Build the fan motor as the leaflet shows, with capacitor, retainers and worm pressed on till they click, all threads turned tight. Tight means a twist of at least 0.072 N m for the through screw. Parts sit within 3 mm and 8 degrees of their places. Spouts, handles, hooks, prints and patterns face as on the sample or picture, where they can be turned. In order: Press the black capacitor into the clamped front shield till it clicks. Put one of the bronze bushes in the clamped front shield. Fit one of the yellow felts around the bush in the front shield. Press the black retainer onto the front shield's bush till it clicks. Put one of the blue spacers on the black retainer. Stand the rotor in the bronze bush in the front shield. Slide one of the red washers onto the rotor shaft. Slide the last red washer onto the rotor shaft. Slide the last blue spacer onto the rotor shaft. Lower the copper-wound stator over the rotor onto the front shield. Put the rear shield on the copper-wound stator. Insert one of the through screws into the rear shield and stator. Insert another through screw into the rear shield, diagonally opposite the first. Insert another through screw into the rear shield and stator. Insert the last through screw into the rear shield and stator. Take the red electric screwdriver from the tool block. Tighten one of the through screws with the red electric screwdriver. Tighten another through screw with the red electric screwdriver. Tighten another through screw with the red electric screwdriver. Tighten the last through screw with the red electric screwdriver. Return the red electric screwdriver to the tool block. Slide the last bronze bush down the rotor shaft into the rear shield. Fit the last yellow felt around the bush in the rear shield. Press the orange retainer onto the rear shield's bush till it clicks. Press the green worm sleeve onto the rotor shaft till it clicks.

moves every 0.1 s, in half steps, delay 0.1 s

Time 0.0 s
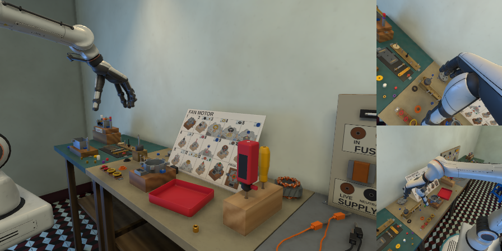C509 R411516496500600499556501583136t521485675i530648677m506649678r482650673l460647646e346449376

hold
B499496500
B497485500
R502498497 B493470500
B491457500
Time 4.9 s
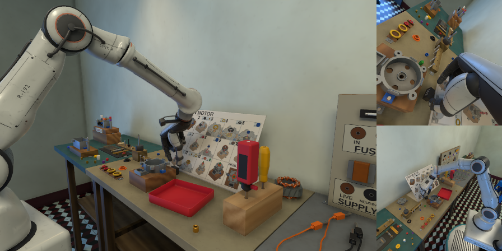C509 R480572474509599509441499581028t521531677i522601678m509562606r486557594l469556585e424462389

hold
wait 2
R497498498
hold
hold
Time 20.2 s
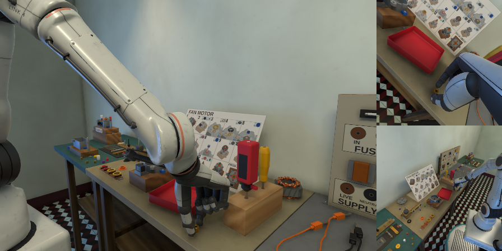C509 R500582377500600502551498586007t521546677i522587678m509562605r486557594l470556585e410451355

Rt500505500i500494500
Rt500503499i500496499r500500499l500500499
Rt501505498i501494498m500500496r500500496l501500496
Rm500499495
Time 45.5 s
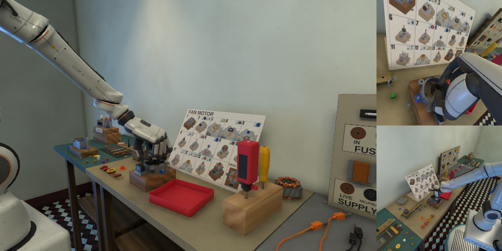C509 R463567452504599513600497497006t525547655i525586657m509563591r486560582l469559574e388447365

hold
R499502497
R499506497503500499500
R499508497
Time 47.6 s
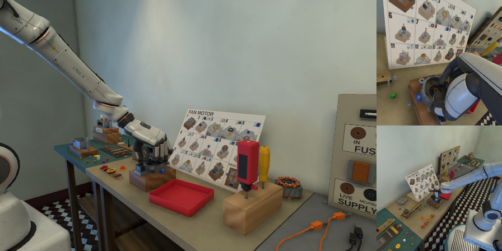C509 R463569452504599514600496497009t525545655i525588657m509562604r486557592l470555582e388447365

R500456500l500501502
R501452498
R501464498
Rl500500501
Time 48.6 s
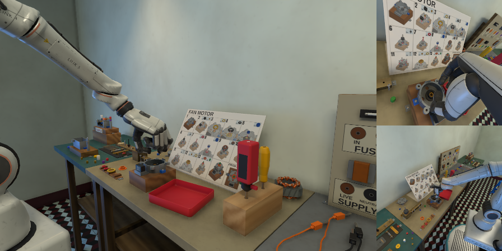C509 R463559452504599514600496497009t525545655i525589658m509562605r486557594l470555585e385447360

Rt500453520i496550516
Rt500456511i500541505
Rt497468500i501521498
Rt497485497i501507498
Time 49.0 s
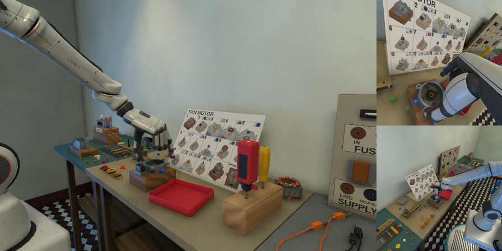C509 R463559452504599514600496497080t524500678i520641678m509562606r486557594l470555585e385447360

hold
hold
Rt500507501i500495501
Rt500513501i500489501
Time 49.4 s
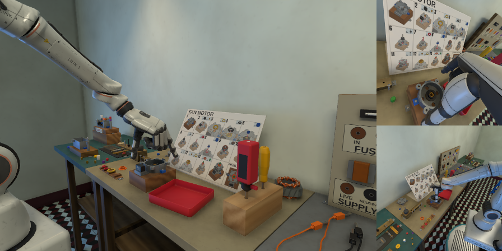C509 R463559452504599514600496497099t521485675i521648676m509562606r486557594l470555585e385447360

Rt500515501i500489501
Rt500512500i500489500
Rt500512500i500488500
Rt500512500i500487500
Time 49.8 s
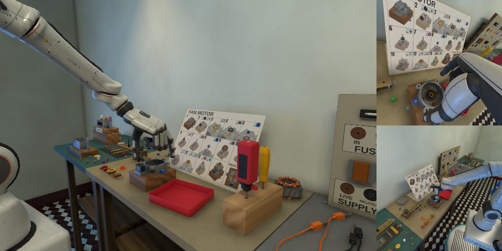C509 R463559452504599514600496497076t522501677i522635678m509562606r486557594l470555585e385447360

Rt500512500i500487500
Rt500511500i500487500
Rt500510500i500487500
Rt500510500i500488500
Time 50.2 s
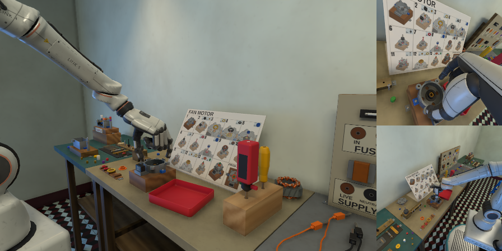C509 R463559452504599514600496497053t522515677i522618678m509562606r486557594l470555585e385447360

Rt500509500i500488500
Rt500509500i500489500
Rt500509500i500489500
Rt500510500i500489500
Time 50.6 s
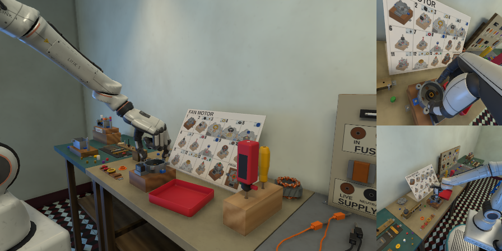C509 R463559452504599514600496497034t522527677i522602678m509562606r486557594l470555585e385447360

Rt500511500i500489500
Rt499511500i500488500
Rt500511500i501488500
Rt500511500i501495500
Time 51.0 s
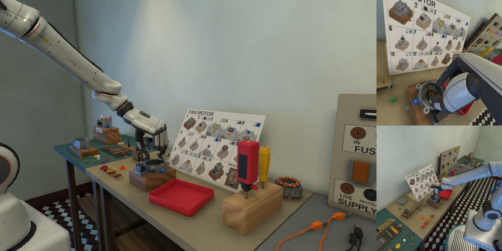C509 R463559452504599514600496497014t522540677i522589678m509562606r486557594l470555585e385447360

Rt500511500i501495500
Rt500503499i500495499m500500499l501500500
Rt501513495i502482495m500500496r500501497l501501497
Rt500501500i500499500m499500500r499500500l501500500
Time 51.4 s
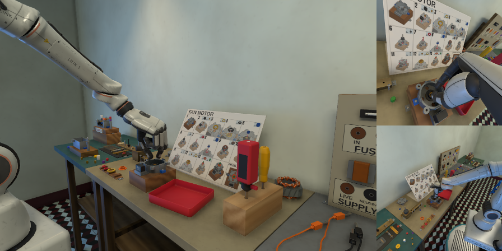C509 R463559452504599514600496497000t521552677i523580678m509562605r486557594l470555585e385447360

Rt501511497i501493497m500500499r500500498l500500499
Rt499496502i499506502m500500502r500500502l500500502
Rt499497501i499503501l500500501
Rt500498501i500501501m500500499r500500499l500500499
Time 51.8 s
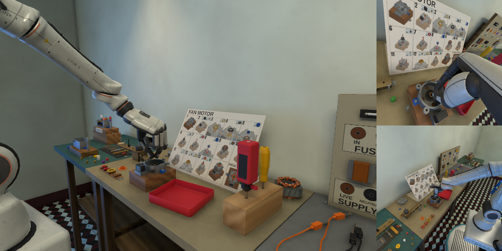C509 R463559452504599514600496497000t522556675i524575677m509562604r486557592l470555584e385447360

Rt500500501i500502501m500500501r500500501l500500501
Rt500501500
Rr500500501l500500501
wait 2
R500502500493500500500l501500500
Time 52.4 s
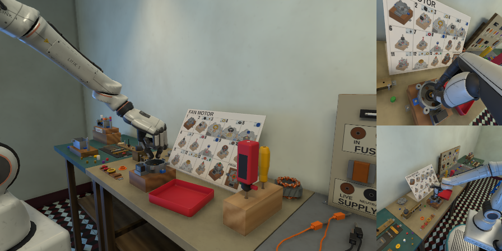C509 R463559452504599514600496497000t521554676i523579679m509562606r486557594l469555585e385447360

R500508504486500501500
R500512507484500500500
R500512507486500501500
R500512504487500502500
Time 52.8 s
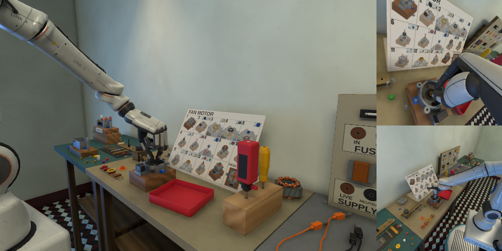C509 R463561453504600504600496497000t521554676i523579679m509562606r486557594l470555585e388447365

R499514502492500502500
hold
hold
hold
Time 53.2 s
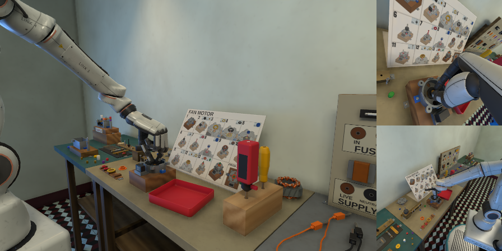C509 R463564453503600499600497497000t521554676i523579679m509562606r486557594l470555585e390448370

R499506497
R499512497
R499514497
R498514499
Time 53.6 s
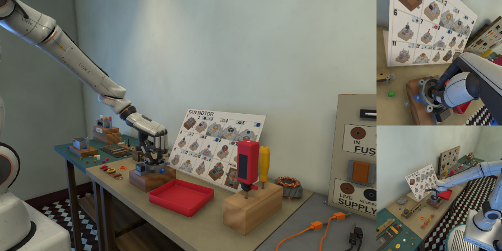C509 R463565453503600499600497498000t521554676i523579679m509562606r486557594l470555585e390448370

R499520497
R498526496t500499501
R498530496t501499501
R498536496i499501500
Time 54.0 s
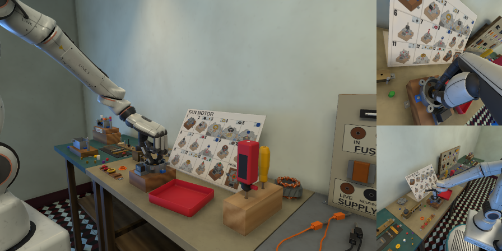C509 R463565453504600500600496498000t521555676i523578678m509562606r486557594l470555585e390448370

Rt501498501i499502500
hold
R499536494t502497501
Rt502496501
R499534494
R499526497
R499518497t502496501
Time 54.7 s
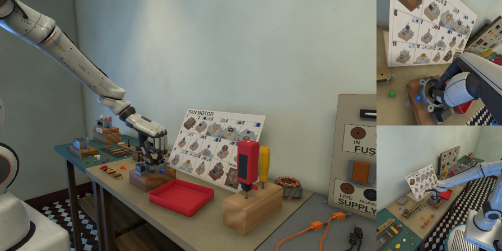C509 R463566453503600500600497498000t521555676i523579678m509562606r486557594l470555585e390448370

R498508499t501500500i500499499m500500499l500500499
R500498500t501505499i501495499m500500496r500500497l500500497
R500478500498500499500t501508498i501491498m500499495r500500496l501500496
R500462500t502510497i502489497m500500495r500500496l501501496
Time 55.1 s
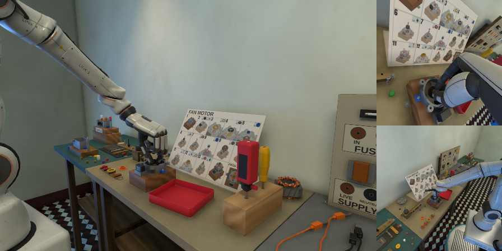C509 R463565453503600499600497497000t521556676i523578677m509562604r486557593l470556584e390448370

R498470499t500496501i500503501m500500503r500500503l500500502
R499490497m500500503r500500503l500500503
Ri499504501m500500503
Rm500500502r500500501l500500501
